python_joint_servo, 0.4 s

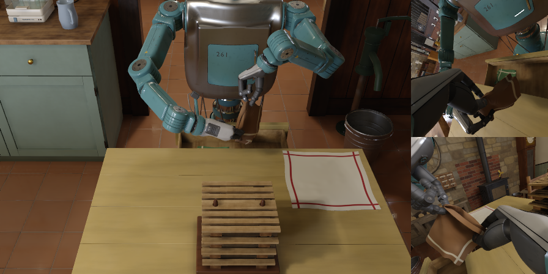R joints 80 21 -68 55 131 -65 -11, 568 -2 935, -60 61 -51, 69 72 4, 0, tips 16 43 122, 16 58 124, 7 45 62. L joints 92 16 -54 80 94 -98 -67, 528 33 1019, 29 -1 -96, 57 81 16, 0, tips 16 -40 122, 16 -55 124, 6 -45 63. Torso joints 228. Base. Camera 1661 -116 1779, -78 0 -62, 0 100 0
right.servo_j([1.398, 0.359, -1.185, 0.967, 2.279, -1.136, -0.188])
right.gripper.move(0.000)
right.move_thumb(0.016, 0.043, 0.122)
right.move_index(0.016, 0.058, 0.124)
right.move_middle(0.007, 0.045, 0.062)
left.servo_j([1.598, 0.272, -0.939, 1.398, 1.649, -1.706, -1.168])
left.gripper.move(0.000)
left.move_thumb(0.016, -0.040, 0.122)
left.move_index(0.016, -0.055, 0.124)
left.move_middle(0.006, -0.045, 0.063)
torso.move(0.228)
base.move(0.000, 0.000, 0.000)

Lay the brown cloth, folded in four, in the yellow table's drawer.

right.servo_j([1.485, 0.281, -1.195, 0.844, 2.204, -1.237, -0.356])
right.move_thumb(0.017, 0.054, 0.118)
right.move_index(0.018, 0.045, 0.119)
right.move_middle(0.006, 0.045, 0.062)
left.servo_j([1.539, 0.346, -0.922, 1.567, 1.585, -1.611, -1.038])
left.move_thumb(0.017, -0.053, 0.117)
left.move_index(0.018, -0.042, 0.119)
